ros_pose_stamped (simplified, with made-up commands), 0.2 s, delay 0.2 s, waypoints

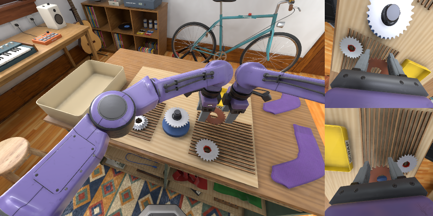R 493 -280 950, 1 -2 -100, -100 7 -1, 52. L 501 -169 951, 0 4 -100, 100 -7 -1, 51. Base. Head 0 50. Camera 127 -2 1432, 64 0 -76, 0 -100 0
right_pose: {position: {x: 0.4929, y: -0.2801, z: 0.9503}, orientation: {x: 0.683, y: -0.730, z: 0.010, w: 0.004}}
right_gripper: {position: 0.0517}
left_pose: {position: {x: 0.5008, y: -0.1691, z: 0.9506}, orientation: {x: -0.731, y: -0.682, z: -0.011, w: 0.015}}
left_gripper: {position: 0.0512}
base: {forward: 0.0000, left: 0.0000, turn_left: 0.000}
head: {pan: -0.002, tilt: 0.871}

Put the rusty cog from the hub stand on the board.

right_pose: {position: {x: 0.4900, y: -0.2845, z: 0.9324}, orientation: {x: 0.684, y: -0.730, z: 0.001, w: -0.001}}
right_gripper: {position: 0.0502}
left_pose: {position: {x: 0.4968, y: -0.1838, z: 0.9397}, orientation: {x: -0.730, y: -0.683, z: 0.001, w: 0.000}}
left_gripper: {position: 0.0497}
base: {forward: 0.0003, left: 0.0000, turn_left: 0.001}
